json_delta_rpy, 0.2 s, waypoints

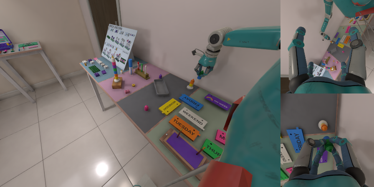R 286 -695 132, 7 -17 -98, -74 -67 6, 17, tips 0 -13 122, 16 0 124, 0 18 123, -13 0 121. L 402 46 558, -41 -87 -28, -88 46 -12, 126, tips 0 73 123, 73 0 123, 0 -73 123, -73 0 123. Base. Head -42 42. Camera 138 -56 454, 55 -50 -67, -67 -74 0

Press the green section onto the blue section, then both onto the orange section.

{"right": {"position": {"x": 26.5, "y": 0.6, "z": -17.0}, "grip": 0.01, "thumb": {"thumb_x": 0.0, "thumb_y": 16.1, "thumb_z": -9.4}, "index": {"index_x": -27.8, "index_y": 0.0, "index_z": -16.9}, "middle": {"middle_x": 0.0, "middle_y": -26.6, "middle_z": -15.7}, "ring": {"ring_x": 20.8, "ring_y": 0.0, "ring_z": -12.9}}, "left": {"position": {"x": -0.2, "y": -0.1, "z": 0.0}}, "base": {"forward": 0.4, "left": 0.0, "turn_left": 0.0}, "head": {"pan": 0.2, "tilt": -0.3}}
